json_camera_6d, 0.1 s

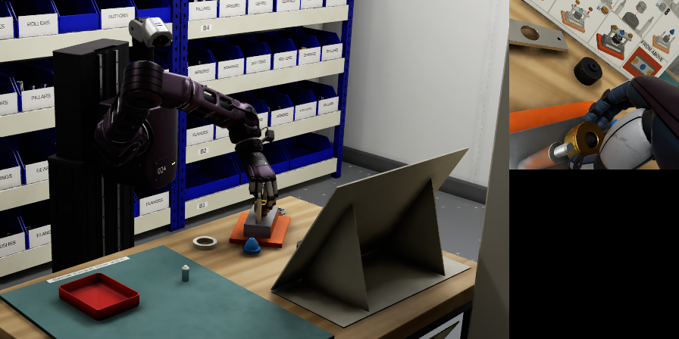R 20 76 1959, -4 95 31, 50 29 -82, 33, tips 13 15 104, 20 59 105, 6 62 105, -8 34 55, -18 33 50. Base. Camera 759, 4 -95 -31
{"arm": {"position": [0.020, 0.076, 1.959], "rotation": [0.866, -0.121, 0.485, 0.498, 0.292, -0.817], "gripper": 0.033, "thumb": [0.013, 0.015, 0.104], "index": [0.020, 0.059, 0.105], "middle": [0.006, 0.062, 0.105], "ring": [-0.008, 0.034, 0.055], "little": [-0.018, 0.033, 0.050]}, "base": [0.000, 0.000, 0.000]}

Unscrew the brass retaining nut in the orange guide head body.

{"arm": {"position": [0.020, 0.075, 1.959], "rotation": [0.596, -0.227, 0.771, 0.802, 0.219, -0.555], "gripper": 0.015, "thumb": [0.014, 0.028, 0.102], "index": [0.020, 0.055, 0.104], "middle": [0.005, 0.055, 0.104], "ring": [-0.008, 0.034, 0.053], "little": [-0.017, 0.033, 0.048]}, "base": [0.000, 0.000, 0.000]}
